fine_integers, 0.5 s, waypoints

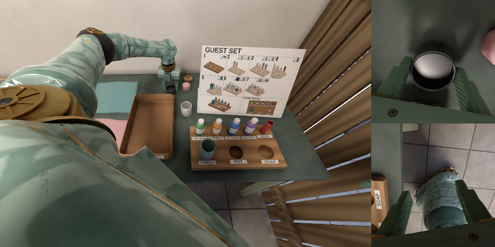R 448 -262 1009, -2 0 -100, -47 -88 1, 59. L 517 512 853, 0 0 -100, 54 -84 0, 57. Base. Head 42 55. Camera 125 49 1351, 43 39 -82, 67 -74 0
44806,-26238,100889,30385,-7623,-240,5933,51651,51158,85316,-30149,-8782,-71,5744,0,0,0,7313,9551

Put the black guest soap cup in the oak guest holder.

44781,-26275,100888,30386,-7623,-238,5933,51651,51158,86916,-30208,-8612,-138,5247,8,16,-6,7313,9551
